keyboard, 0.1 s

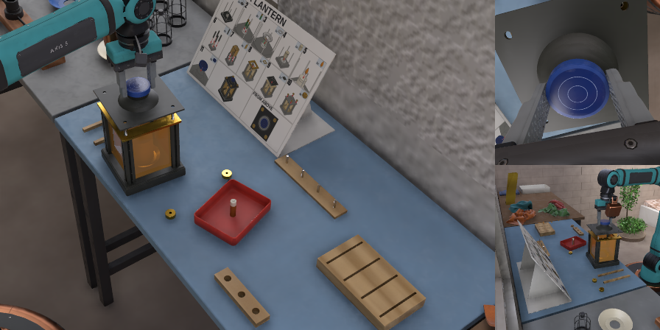R -202 1033 1285, 0 100 0, -86 0 -50, 57. Base. Camera 2105, 3 70 71, 100 -4 0

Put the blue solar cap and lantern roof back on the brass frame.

> a1 f6 x10
